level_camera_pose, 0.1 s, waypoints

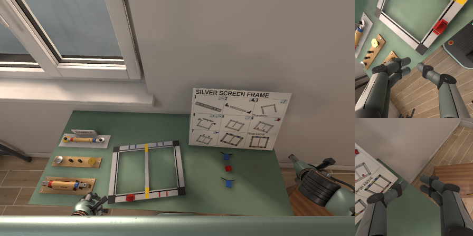R 482 647 213, 46 73 50, 63 13 -77, 25, tips 0 -22 145, 12 20 146, -12 20 146. L -299 700 83, -12 91 40, 61 38 -70, 12, tips 0 15 146, 12 -14 146, -12 -14 146. Base. Head 0 56. Camera 801, 0 83 56, 100 0 0
R621662303546573550563513423025t500500500i500500500m500500500 L425675271488591540561538430012t500500500i500500500m500500500 B500500500 E500500

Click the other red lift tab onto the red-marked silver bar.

R621662303546573550563513423026i500501500m500501500 L425675271488591539561538430012t500500499 B462608532 E499500
